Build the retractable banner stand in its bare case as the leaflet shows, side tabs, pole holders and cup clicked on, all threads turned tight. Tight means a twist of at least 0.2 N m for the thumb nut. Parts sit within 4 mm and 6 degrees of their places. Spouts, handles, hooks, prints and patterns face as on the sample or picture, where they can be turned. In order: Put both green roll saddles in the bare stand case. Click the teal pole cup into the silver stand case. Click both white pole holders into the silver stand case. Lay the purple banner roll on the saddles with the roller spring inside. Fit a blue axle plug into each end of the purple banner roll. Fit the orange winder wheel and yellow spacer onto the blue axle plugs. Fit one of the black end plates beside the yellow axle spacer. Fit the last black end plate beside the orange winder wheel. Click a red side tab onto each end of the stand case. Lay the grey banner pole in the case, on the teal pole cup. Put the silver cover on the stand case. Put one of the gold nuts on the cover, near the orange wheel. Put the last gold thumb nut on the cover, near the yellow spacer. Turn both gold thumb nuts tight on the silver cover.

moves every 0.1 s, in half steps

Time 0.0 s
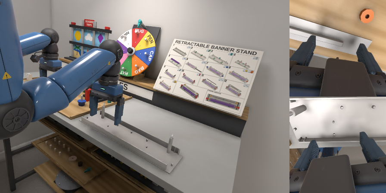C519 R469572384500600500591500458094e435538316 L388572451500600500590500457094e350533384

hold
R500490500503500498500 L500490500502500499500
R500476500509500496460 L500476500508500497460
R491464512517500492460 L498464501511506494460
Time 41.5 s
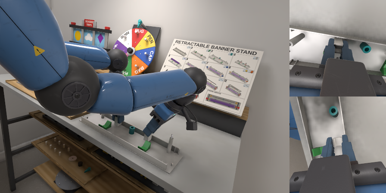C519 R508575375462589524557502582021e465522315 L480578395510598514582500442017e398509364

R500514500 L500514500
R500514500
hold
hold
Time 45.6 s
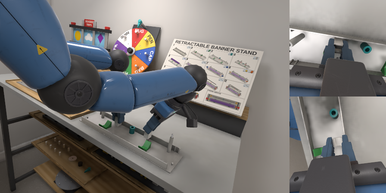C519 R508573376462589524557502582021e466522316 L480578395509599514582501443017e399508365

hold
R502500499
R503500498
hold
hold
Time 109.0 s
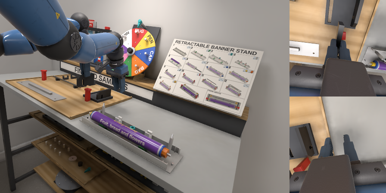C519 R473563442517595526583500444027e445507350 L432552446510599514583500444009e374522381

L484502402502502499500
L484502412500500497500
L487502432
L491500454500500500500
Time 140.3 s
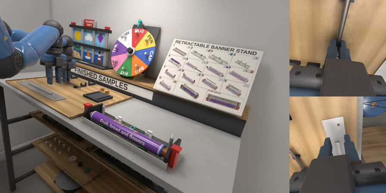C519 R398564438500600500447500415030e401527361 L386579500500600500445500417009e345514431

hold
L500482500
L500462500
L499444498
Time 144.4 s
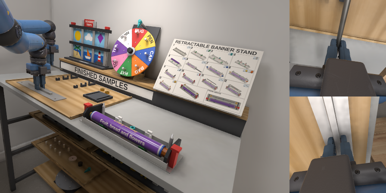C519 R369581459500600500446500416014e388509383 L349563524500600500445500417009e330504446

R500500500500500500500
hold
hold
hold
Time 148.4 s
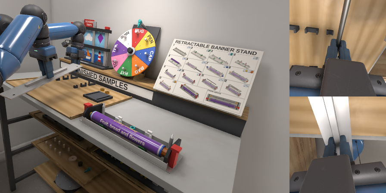C519 R400553424506597524594503465013e401535341 L405558482497599489444489418009e356510428

R521492474501466492500 L539498466
R522494473501466492500 L539500466500502500500
R524494472503466490500 L540500463
R524496469500466490500 L541498462
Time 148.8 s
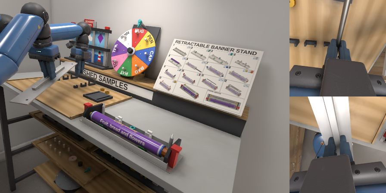C519 R405551418506596527600497492013e403537334 L414558475497599489444489418009e360509425

R526498468500466490500 L542498459502500499500
R526498471500466490500 L542500456
R527500472497466490500 L540502457502500499500
R528502471497466490500 L540502457503500500500
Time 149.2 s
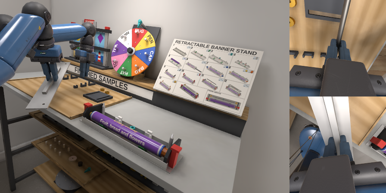C519 R410551411506596527598489519013e404538328 L423559465497599490443490418009e364510420

R528502471497466490500 L541504454503500500500
R528504471496466488500 L541504452503500498500
R530506470494466489500 L541504452503500498500
R530510470496466491500 L541504449504500499500
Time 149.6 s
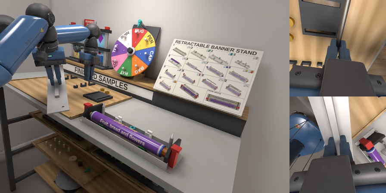C519 R417553405506597525588483544013e404538323 L432560455498600493443493418009e368510414

R530510470496466491500 L541504449506500498500
R531510472493466490500 L540506447506500498500
R531512472493466490500 L541508444505502496500
R530512473494468492500 L539508448505502496500
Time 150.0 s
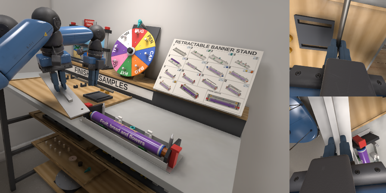C519 R424556398506597523572480567013e403538318 L442561443499600497443497418009e372511408

R526510475495470494500 L535506454504500499500
R520508483496478495500 L528504464
R513506488496486495500 L518502474502500499500
R505502494 L508500487
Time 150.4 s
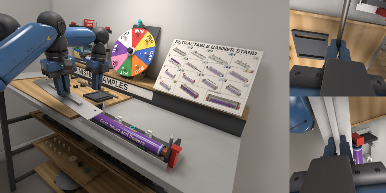C519 R429558394506598520558480579013e403538316 L448563434500600500443499418009e375510403

hold
R500496500500500500500
hold
R499498498
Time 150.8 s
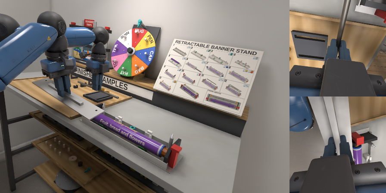C519 R429558394506598520557480580013e403538316 L448563434500600499443500418009e374510403

hold
hold
hold
L502500499
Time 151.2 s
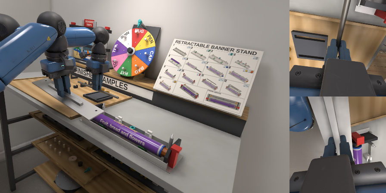C519 R429558394506598520557480580013e403538315 L448563434500600500443500418009e374510403

hold
R500498500
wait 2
B500499500
B499493500
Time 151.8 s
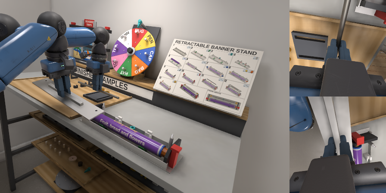C519 R429558394506598520557480580013e403538315 L448563434500600499443500418009e375510403

B497485500
B494477500
B493471500
B492465500
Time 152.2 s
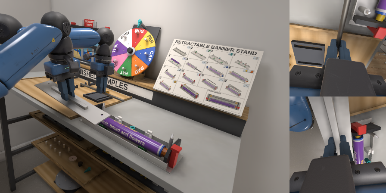C519 R436558386506598520557480580013e409538309 L456563426500600499443500418009e381510396

L502498496503500500500 B490460500
B489456500
L499498498 B489454500
B489453499
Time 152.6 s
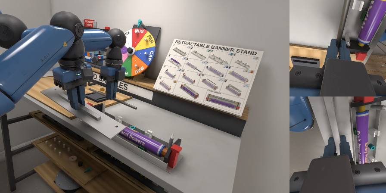C519 R451558371506598520557480580013e423538294 L470563410500600500443500418009e395510381

B489453499
B490454500
B490456500
B490460500
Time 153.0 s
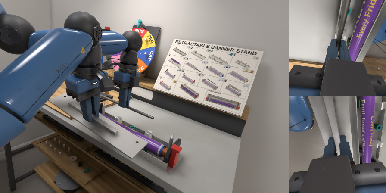C519 R464558357506598520557480579013e437538279 L483563397500600500443500418009e409510366

B491465500
B493470500
B495477500
B497484500
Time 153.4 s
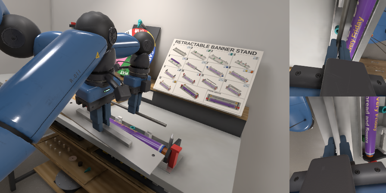C519 R474558346506598520557480579013e447538268 L493563385500600501443500418009e419510356

B498492500
hold
hold
hold
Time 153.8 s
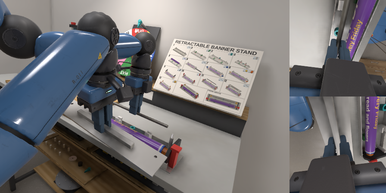C519 R474558345506598520557480580013e448538267 L494563385500600500443500418009e420510354

hold
hold
hold
L503520500
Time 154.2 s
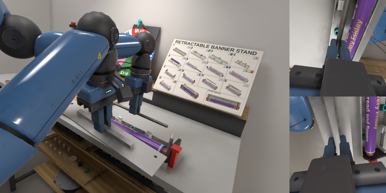C519 R474558345506598520557480580013e448538267 L494563385500600500443500418009e420510354

L501540502
L498546501
L500538500500500500500
L500522500
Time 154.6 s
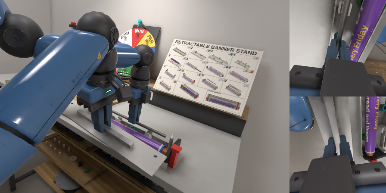C519 R474558345506598520557480580013e448538267 L494573385500600500443500418009e421509354

hold
hold
hold
hold
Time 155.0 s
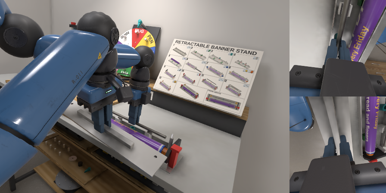C519 R474558345506598520557480579013e448538267 L494573385500600500443500418009e421509354

hold
hold
L498500501
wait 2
L499498498
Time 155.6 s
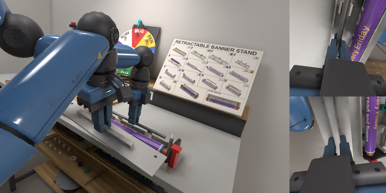C519 R474558345506598520557480580013e448538267 L494573385500600500443500418009e421509354

hold
L499500498
L502502499
L503506498
L503508498
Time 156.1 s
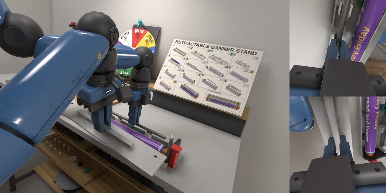C519 R474558345506598520557480580013e448538267 L494574385500600500443500418009e421509354

L499510498
L499512498
L499510498
L500504500
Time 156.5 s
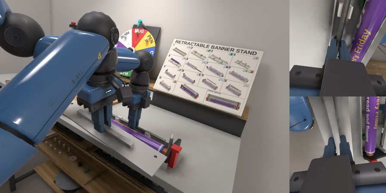C519 R474558345506598520557480580013e448538267 L494576385500600500443500418009e421509354

hold
hold
L500498500500500500510
hold
hold
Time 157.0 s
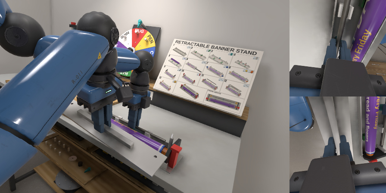C519 R474558345506598520557480580013e448538267 L495576385500600500443500418018e421509354

L499496498
L499478498
R500498500 L496460498
R504498509500502500500 L489446496
